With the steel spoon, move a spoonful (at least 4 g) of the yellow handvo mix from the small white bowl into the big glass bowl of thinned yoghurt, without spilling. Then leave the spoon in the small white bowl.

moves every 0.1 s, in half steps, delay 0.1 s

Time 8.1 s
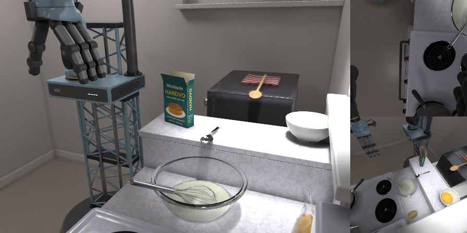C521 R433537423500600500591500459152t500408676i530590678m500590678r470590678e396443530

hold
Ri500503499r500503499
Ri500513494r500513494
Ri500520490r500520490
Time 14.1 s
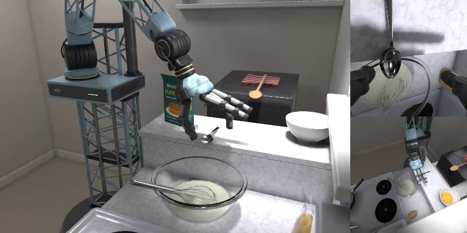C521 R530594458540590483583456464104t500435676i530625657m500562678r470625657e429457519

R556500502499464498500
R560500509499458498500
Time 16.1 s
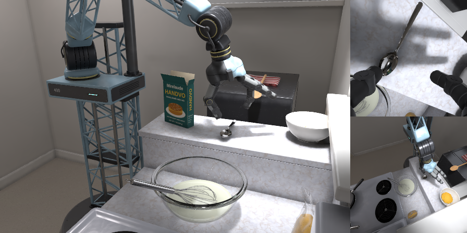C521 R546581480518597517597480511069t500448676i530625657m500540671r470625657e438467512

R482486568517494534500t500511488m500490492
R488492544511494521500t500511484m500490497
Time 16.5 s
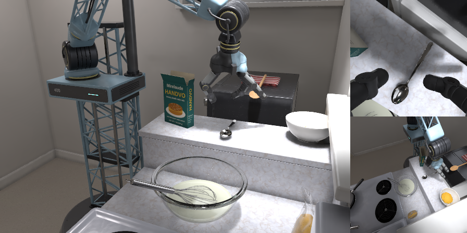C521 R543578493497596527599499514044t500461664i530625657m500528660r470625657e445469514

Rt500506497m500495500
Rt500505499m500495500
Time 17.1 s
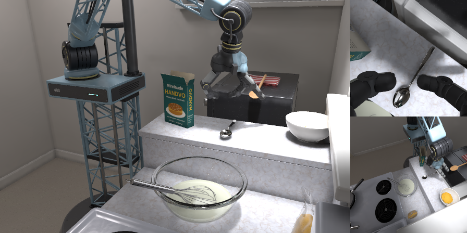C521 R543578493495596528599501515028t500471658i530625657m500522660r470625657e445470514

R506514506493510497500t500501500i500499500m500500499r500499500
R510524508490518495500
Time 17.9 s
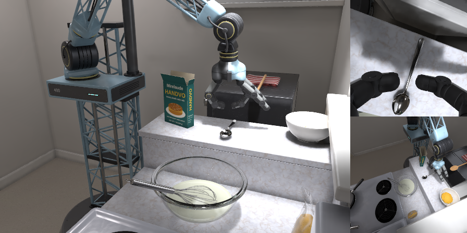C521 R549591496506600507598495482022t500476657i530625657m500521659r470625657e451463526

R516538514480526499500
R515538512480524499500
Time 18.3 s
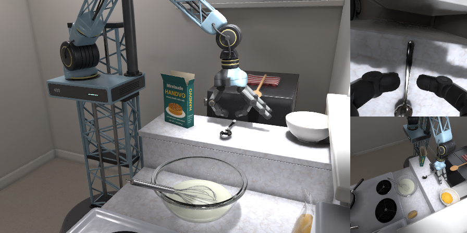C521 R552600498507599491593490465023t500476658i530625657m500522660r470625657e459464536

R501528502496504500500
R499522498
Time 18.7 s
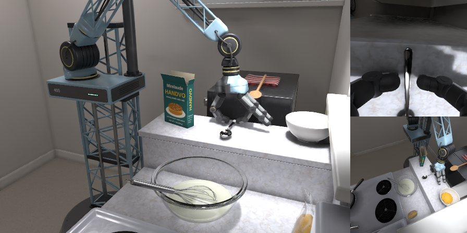C521 R553605499506599488592490462023t500476658i530625657m500522660r470625657e462465536

Rt500500501
R500504500
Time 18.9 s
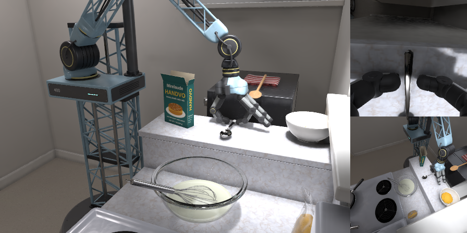C521 R553606499506599488592490462022t500477657i530625657m500522660r470625657e462466536

Rt500499502
Rt500500501m500499500
R500502500t500504501m500495500
R500500500
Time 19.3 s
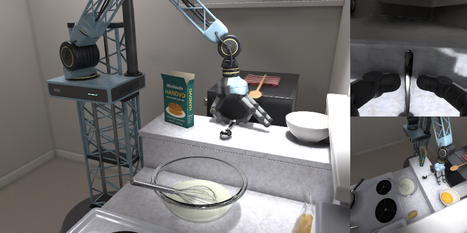C521 R553606499506599488592490462021t500477657i530625657m500521660r470625657e462466536

Rm500495500
Rt500503501m500495500
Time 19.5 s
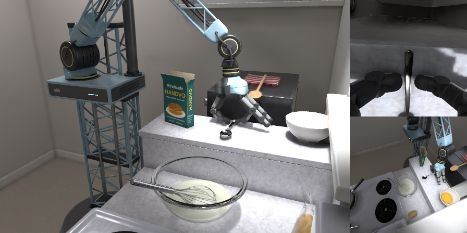C521 R553606499506599488592490462014t500480657i530625657m500517660r470625657e462466536

Rt500503501m500495501
Rm500495500
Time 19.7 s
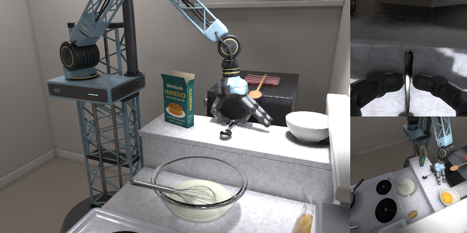C521 R553606499506599488592490462010t500481658i530625657m500514660r470625657e462466536

Rt500504500m500495500
Rt500504500m500495500
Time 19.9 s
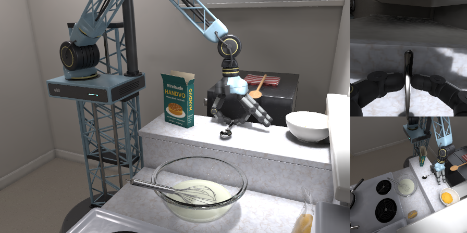C521 R553606499506599488592490462005t500483658i530625657m500512660r470625657e462466536

Rt500504500m500495500
Rt500502498m500495497
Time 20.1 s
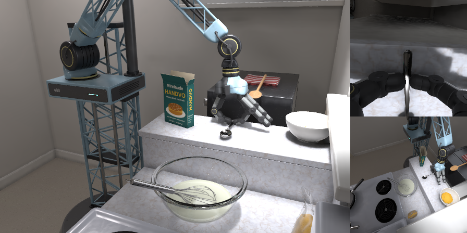C521 R553606499506599488592490462004t500484658i530625657m500511661r470625657e462466536

Ri500498502r500498502
R500500500i500497502r500497502
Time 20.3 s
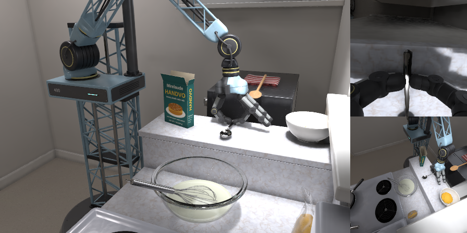C521 R553606499506599488592489462003t500484658i530625657m500510660r470625657e462465537

R500486500t500501499i500497503r500497503
R499466498502498499500
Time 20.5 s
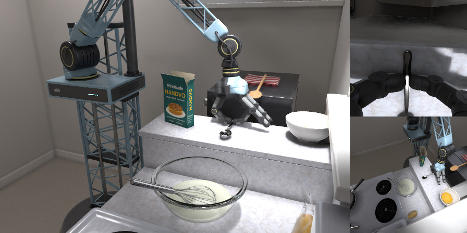C521 R553606499506599488592490462003t500484657i530622660m500510660r470622660e462465537

R502448492504486502500t500502499i500496503m500496498r500496503
R507440481505470504500t500503499i500498502r500498502
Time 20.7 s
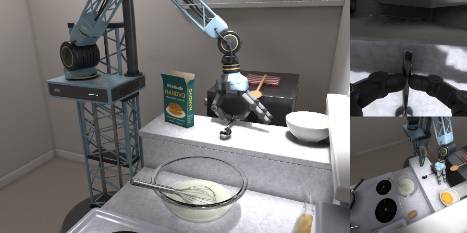C521 R553601499507599489593490464002t500484657i530622660m500509659r470622660e460464537

R510446472507456507500
R512452466508448509500i500498501r500498501
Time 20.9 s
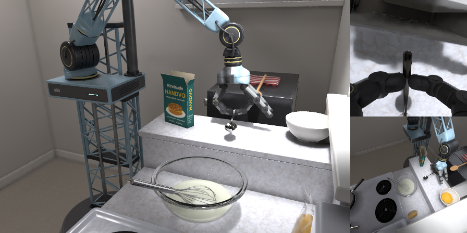C521 R554595496506599492597492477002t500484657i530620662m500509659r470620662e458463534

R513454465508446509500i500500499m500496498r500500499
R514456467506446510500
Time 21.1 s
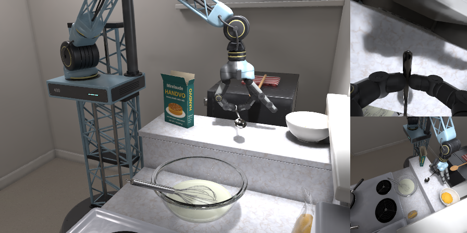C521 R555589492504600496600496497002t500484657i530618663m500509660r470618663e456465529

R514456467505446511500
R514458467506446513500
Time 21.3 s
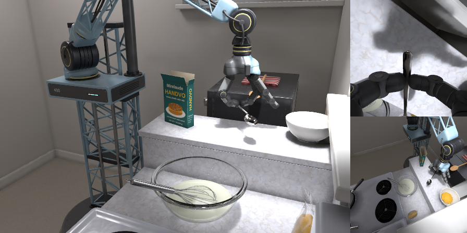C521 R556585489501600499598500518002t500484657i530615665m500509660r470615665e455468525

R514460467504444514500
R514464467503444512500
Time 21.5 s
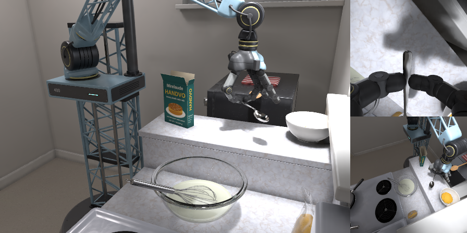C521 R558580485496600501592504538002t500484657i530615665m500509660r470615665e457472521

R515466469501446513500
R515466469503446515500
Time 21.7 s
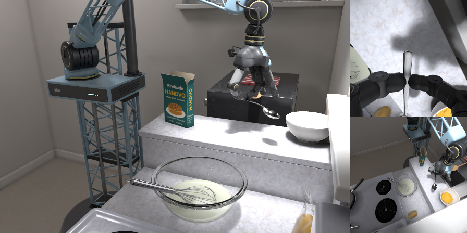C521 R559576481491600501582507557002t500484657i530615665m500509660r470615665e459476519

R518470469501446516500
R518474469499446517500
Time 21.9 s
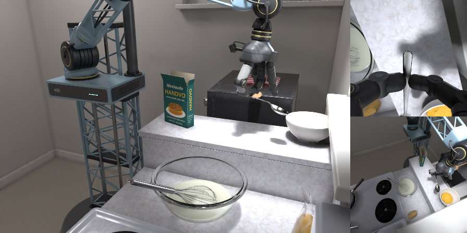C521 R561572478485599499568510573002t500484657i530615665m500509660r470615665e463481517

R519476471499446517500
R519476471497448518500
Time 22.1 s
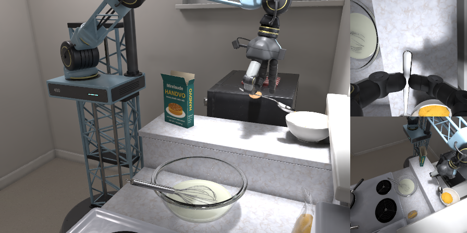C521 R563569474480598496550514585002t500484657i530615665m500509660r470615665e468486517

R519480471495448518500
R520482473495446518500
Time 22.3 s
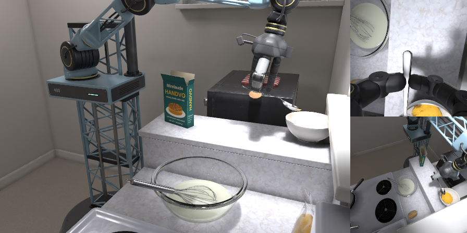C521 R565566470474596490526517595002t500484657i530615665m500509660r470615665e476494519

R520482473493446519500
R520482473490446518500
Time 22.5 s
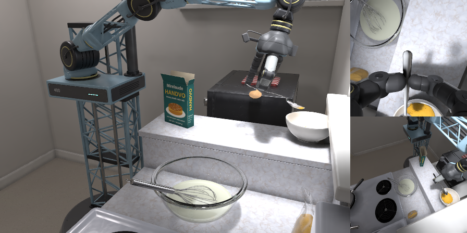C521 R567564466470594483505520598002t500484657i530615665m500509660r470615665e480499522

R522484472488446518500
R524486468489448519500
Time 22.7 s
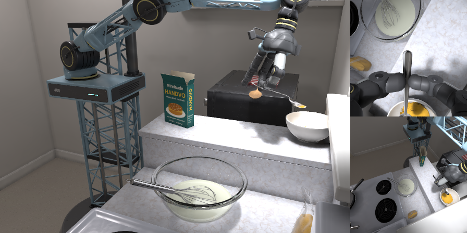C521 R569563464469592476489522597002t500484657i530615665m500509660r470615665e482500523

R528488463487448520500
R534494461485450521500
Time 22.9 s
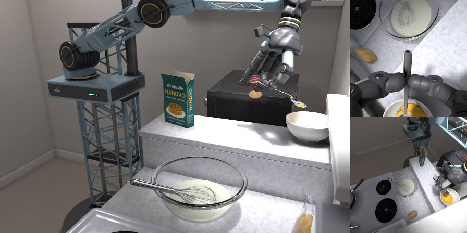C521 R572561458467587464463524590002t500484657i530615665m500509660r470615665e487505527

R534494461482452521500
R533496462481456519500
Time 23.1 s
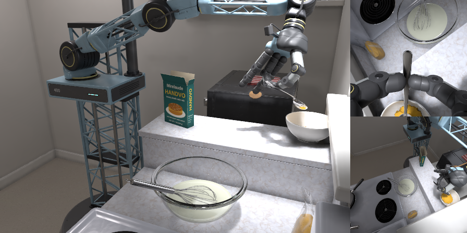C521 R576561453468582453446524580002t500484657i530615665m500509660r470615665e491509529

R525496472485468514500
R517496482488480508500
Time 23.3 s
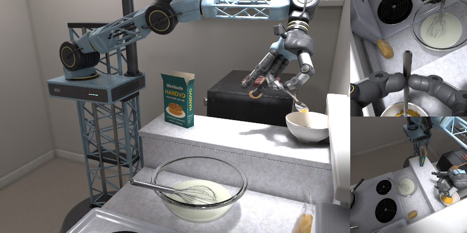C521 R578560451469579447436524573002t500484657i530615665m500509660r470615665e491510530

R509498492494490502500
R502498499498496501500
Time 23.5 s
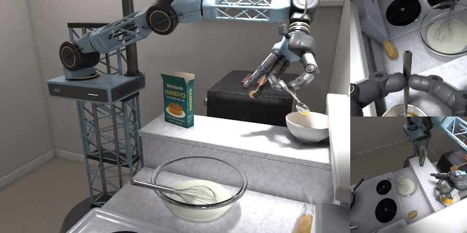C521 R580560449470576442431525568002t500484657i530615665m500509660r470615665e492510531

hold
R500500500499500498500
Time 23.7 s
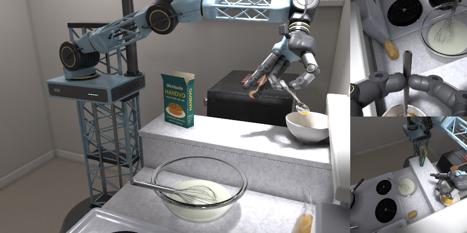C521 R580560449470576442431524568002t500484657i530615665m500509660r470615665e492510531

hold
hold
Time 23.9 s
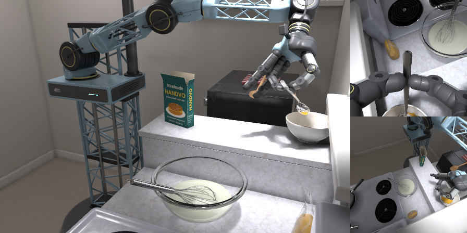C521 R580560449471576442431525568002t500484657i530615665m500509660r470615665e492509531

R501504502497498502500
R504512502492496505500
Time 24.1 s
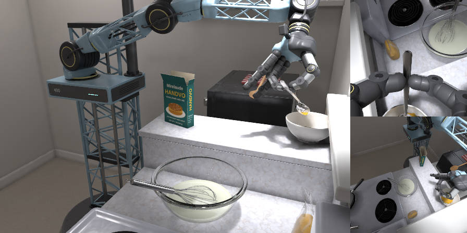C521 R580560449471576442431525567002t500484657i530615665m500509660r470615665e492509531

R509522503486496511500
R515530505482494516500
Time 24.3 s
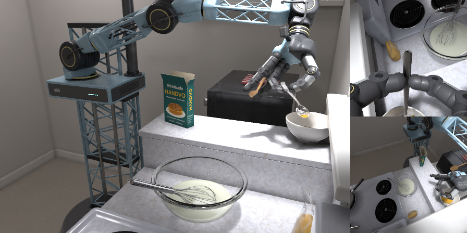C521 R580562449470572438429526565002t500484657i530615665m500509660r470615665e492509532

R518540505479492519500
R515538505479492516500
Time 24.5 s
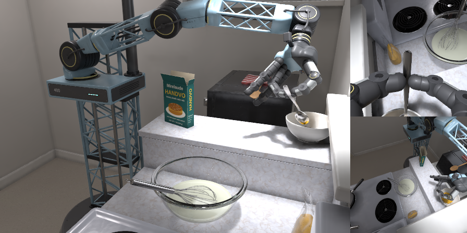C521 R582566449467566433425525562002t500484657i530615665m500509660r470615665e496514534

R507536507
R504532507502502499500
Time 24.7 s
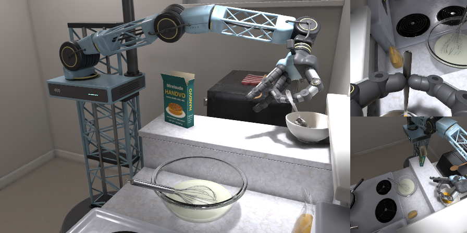C521 R584570449465559427422525558002t500484657i530615665m500509660r470615665e498518537

R499532506509506492500
R498528504513508487500
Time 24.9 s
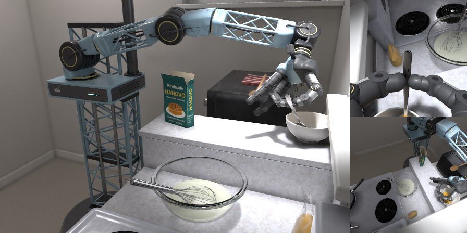C521 R584575450465562430424525560002t500484657i530615665m500509660r470615665e499521537

R493522504518508484500
R494522506521508481500
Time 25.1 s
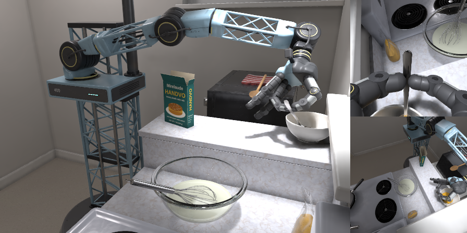C521 R584577451466566434427526563002t500484657i530615665m500509660r470615665e499521536

R498522508522508483500
R502520511521508484500
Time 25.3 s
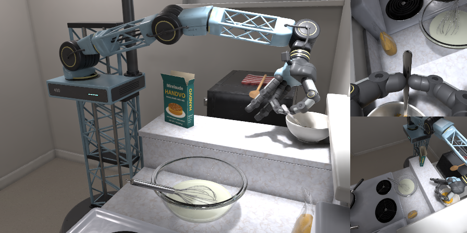C521 R583580452469575442432525569002t500484657i530615665m500509660r470615665e496519532

R504518514517506486500
R504514514516506487500
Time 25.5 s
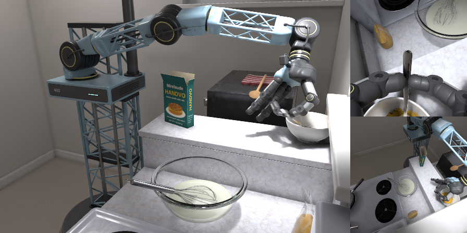C521 R584582453472580448435524572002t500484657i530615665m500509660r470615665e495519530

R507514515516504487500
R510514515514504489500
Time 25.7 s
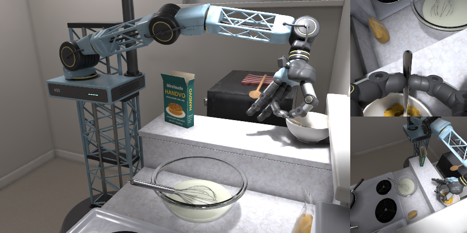C521 R585584455474584451437524574002t500484657i530615665m500509660r470615665e495519529

R507510515515504490500
R507506515517504489500
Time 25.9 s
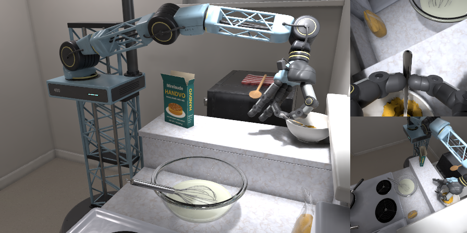C521 R586585456477587456439523576002t500484657i530615665m500509660r470615665e494518528

R505502511516504487500
R505498511516504487500
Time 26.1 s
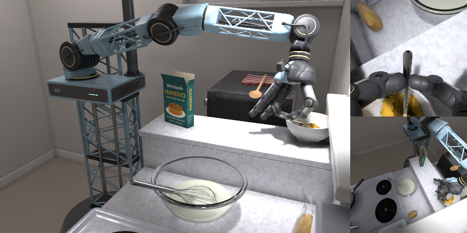C521 R587586458480590462441520578002t500484657i530615665m500509660r470615665e493519527

R504496509519504488500
R503498508520504487500
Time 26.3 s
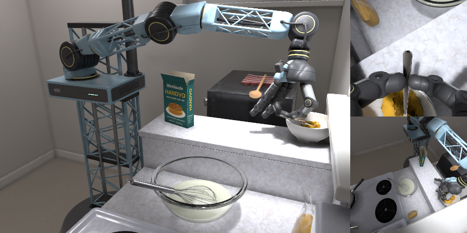C521 R588586459484593468444518581002t500484657i530615665m500509660r470615665e491517525

R499500503522504486500
R496500500525504487500
